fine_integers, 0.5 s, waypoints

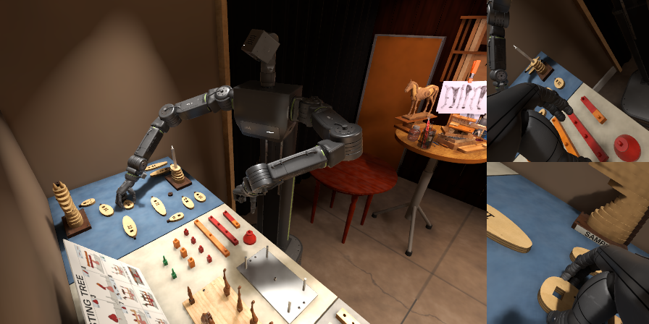R 550 -485 13, 12 21 -97, 94 -34 4, 36, tips 13 15 104, 20 64 105, 5 63 105, -8 34 53, -18 33 48. L 475 128 202, -1 0 -100, 50 87 0, 55, tips 13 -5 104, 20 -73 105, 5 -73 105, -8 -34 55, -18 -33 50. Base. Camera 1081 469 789, -74 -44 -51, -50 87 -2
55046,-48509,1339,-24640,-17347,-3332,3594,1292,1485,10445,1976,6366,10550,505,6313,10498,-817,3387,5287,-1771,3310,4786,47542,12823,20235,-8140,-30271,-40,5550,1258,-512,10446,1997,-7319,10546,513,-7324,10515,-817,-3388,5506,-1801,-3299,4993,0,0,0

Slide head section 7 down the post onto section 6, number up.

52750,-48530,7625,-24016,-17736,-2962,2120,1385,2680,10260,1966,5682,10437,522,5727,10435,-814,3391,4981,-1746,3385,4485,47595,12773,20224,-8140,-30266,-57,5587,1266,-481,10449,1993,-7249,10548,509,-7252,10517,-817,-3390,5519,-1787,-3299,4996,4,4,-2
